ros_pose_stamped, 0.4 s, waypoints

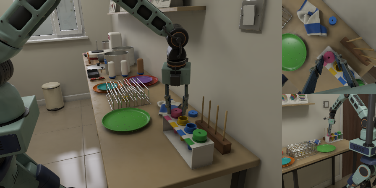R 612 -22 116, 10 15 -98, 85 -52 0, 43. Base. Camera 284 -669 466, 26 89 -37, 95 -30 -5
pose: {position: {x: 0.6122, y: -0.0221, z: 0.1165}, orientation: {x: -0.868, y: -0.488, z: -0.079, w: 0.043}}
gripper: {position: 0.0425}
base: {forward: 0.0000, left: 0.0000, turn_left: 0.000}

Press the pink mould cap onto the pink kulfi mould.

pose: {position: {x: 0.6122, y: -0.0221, z: 0.1160}, orientation: {x: -0.869, y: -0.486, z: -0.079, w: 0.044}}
gripper: {position: 0.0537}
base: {forward: 0.0000, left: 0.0002, turn_left: 0.000}
